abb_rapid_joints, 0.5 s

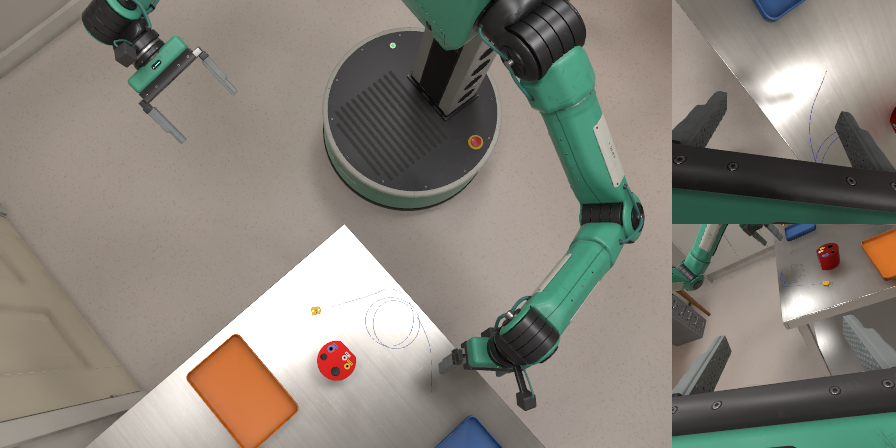R joints 60 25 -37 96 -74 79 -26, 587 -7 1129, -14 90 -42, 98 5 -21, 110. L joints -5 52 31 107 -126 98 46, 471 631 925, 37 7 -93, 73 -63 25, 107. Torso joints 618. Camera 651 441 2121, -12 -16 -98, -79 61 0
T_ROB_R: MoveAbsJ [59.6,24.7,-37.3,95.7,-74.1,78.5,-26.2], vmax, fine, tool0;
T_ROB_R: g_MoveTo 110.0;
T_ROB_L: MoveAbsJ [-4.7,52.5,31.4,107.3,-125.9,98.3,46.1], vmax, fine, tool0;
T_ROB_L: g_MoveTo 106.8;
Set_torso [618.0];

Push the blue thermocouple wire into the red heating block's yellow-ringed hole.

T_ROB_L: MoveAbsJ [-4.3,52.6,21.3,113.4,-140.2,91.5,51.6], vmax, fine, tool0;
T_ROB_L: g_MoveTo 29.2;
